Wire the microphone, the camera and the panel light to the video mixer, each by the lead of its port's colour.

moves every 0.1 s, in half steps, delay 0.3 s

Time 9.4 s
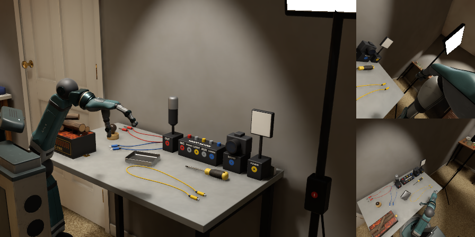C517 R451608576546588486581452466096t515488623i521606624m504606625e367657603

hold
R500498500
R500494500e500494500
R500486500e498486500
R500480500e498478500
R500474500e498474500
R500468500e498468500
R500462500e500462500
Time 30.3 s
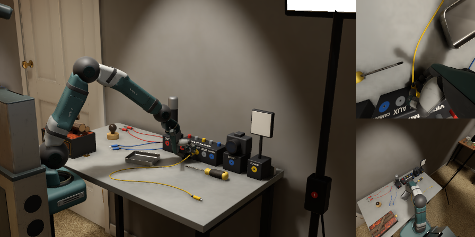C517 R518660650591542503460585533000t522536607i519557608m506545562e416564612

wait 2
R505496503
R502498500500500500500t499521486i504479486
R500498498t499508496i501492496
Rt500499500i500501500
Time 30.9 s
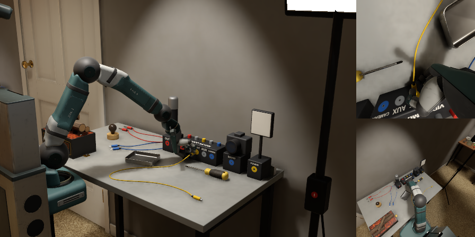C517 R518660650591542503459585533000t522536607i519557608m506545562e416564612

R502500500t500497500i500503500
Rt501495500i500505499
Rt498492500i499507499m500499505
R500500500t496495500i499505499m500499506
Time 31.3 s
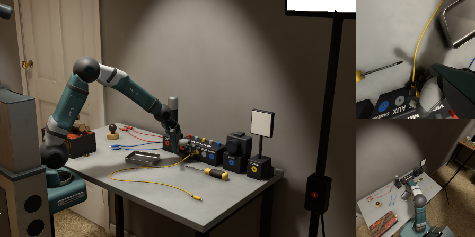C517 R518660650591542503459585532001t522535607i518558609m506545562e416563612

Rt496498500m500501507
Rt497501500i500499500m500500506
R497500495i500499500m500500505
R494500489500502500500m500499504
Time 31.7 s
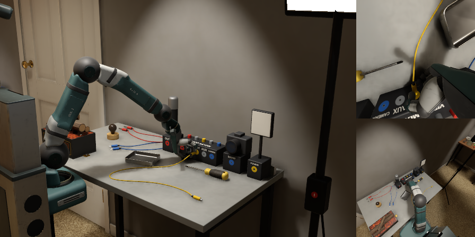C517 R519660650591542503459585533011t520529607i517565608m506544567e416564612

R493498487m500500502
R496498489500502500500m500500501
R496500493
hold
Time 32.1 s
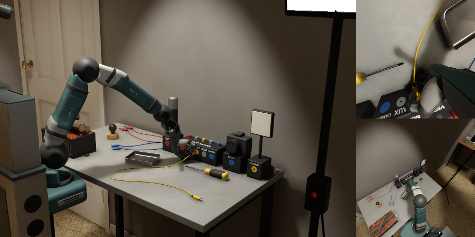C517 R518660648591542502460585533009t518530607i518564608m506544573e415563611

hold
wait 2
R502502502
R503504503500500502500t500505500i501495500
R501502504
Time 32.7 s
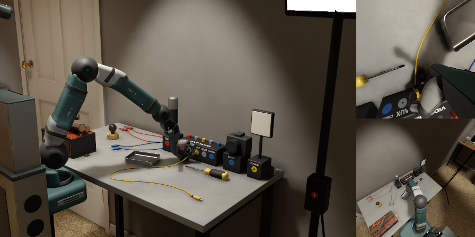C517 R517660647591542502460585533009t518530607i518564608m506544574e414563611

Ri501495500
Ri500495500
Ri499500500
Rt500502497i500496497
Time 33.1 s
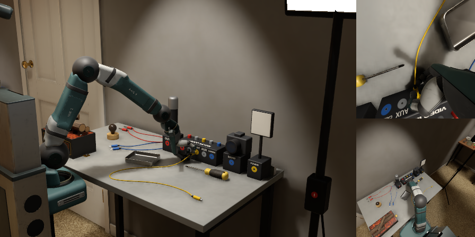C517 R517660648590543501459585533003t518534607i518560608m506544574e415563611

Rt502513492i503486491m500500498
Rt503521485i505478484m500500497
R500500500t503524484i505477483m500500497
R502498500t503526482i505476482m500500497
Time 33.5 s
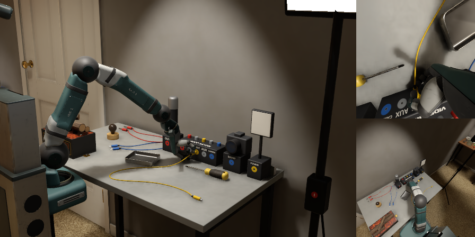C517 R517660648590543502459585533001t518535606i518558607m506544574e415563611

R506496501t503523485i505479485m500500497
R509496502t502519488i504481488m500500497
R509496506t501515491i503485491m500500497
R510496508t502515490i504483489m500500497
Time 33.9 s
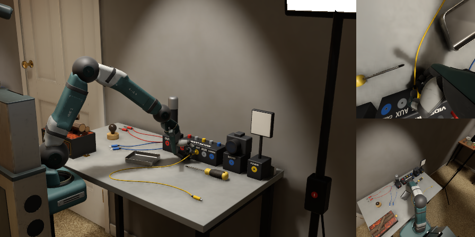C517 R517660648590543501459585533000t518535606i519557607m506544570e415563611

R511496512t502518489i505480487m500500497
R513496512t502520488i505478485m500500497
R513494514t502521487i506477483
Rt502523485i506476482m500501498
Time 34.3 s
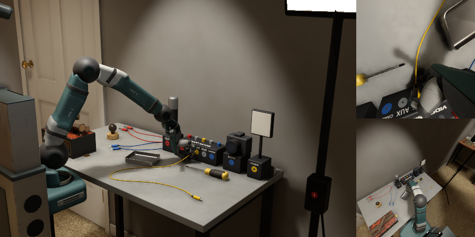C517 R518660648590543501459585533000t519537604i519557607m506544566e416563611

Rt502520487i505480485
hold
Rt502521486i505479485
R507496505t502522484i505479483
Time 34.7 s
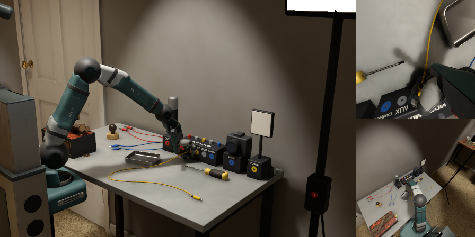C517 R519660649590543502459585533000t520541603i520552605m506545563e416564612

Rt502523484i505478483
Ri505478481
Rt502524483
hold
R504498501t501517489i504485488m500500502
